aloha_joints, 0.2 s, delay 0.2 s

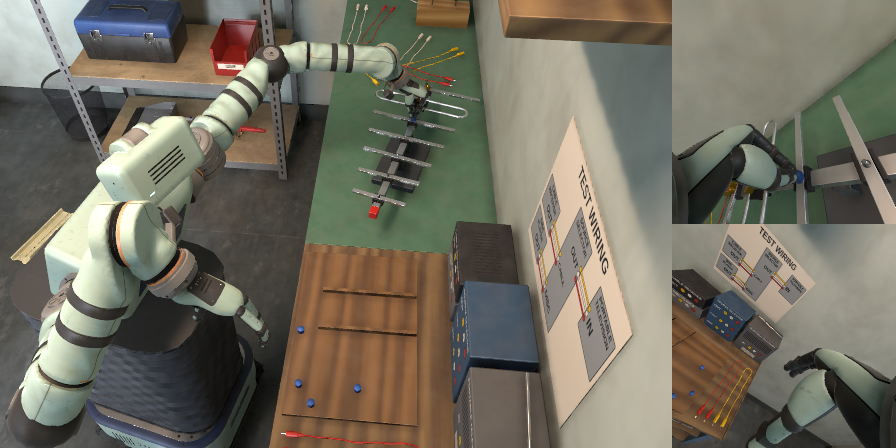R joints 140 80 -54 90 158 -151 107, 482 -266 454, 0 0 -100, 100 0 0, 81, tips 13 -10 103, 18 89 104, 3 90 105. L joints 120 105 -115 63 122 -54 22, 560 679 125, 1 0 -100, -89 -46 -1, 0, tips 11 -35 105, 15 -42 105, 6 -36 60. Torso joints 95. Base. Camera 747 -603 1134, -20 62 -76, 95 31 -1
[2.091, 1.824, -2.000, 1.100, 2.131, -0.941, 0.382, 0.00, 0.011, -0.035, 0.105, 0.015, -0.042, 0.105, 0.006, -0.036, 0.060, 2.444, 1.394, -0.950, 1.568, 2.755, -2.641, 1.861, 1.00, 0.013, -0.010, 0.103, 0.018, 0.089, 0.104, 0.003, 0.090, 0.105, 0.095, 0.000, 0.000, 0.000]

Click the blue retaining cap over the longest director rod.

[2.104, 1.832, -1.989, 1.108, 2.120, -0.967, 0.397, 0.01, 0.013, -0.044, 0.102, 0.015, -0.033, 0.102, 0.006, -0.036, 0.060, 2.450, 1.393, -0.953, 1.565, 2.759, -2.644, 1.863, 1.00, 0.013, -0.010, 0.103, 0.018, 0.089, 0.104, 0.003, 0.090, 0.105, 0.094, 0.000, 0.000, 0.000]
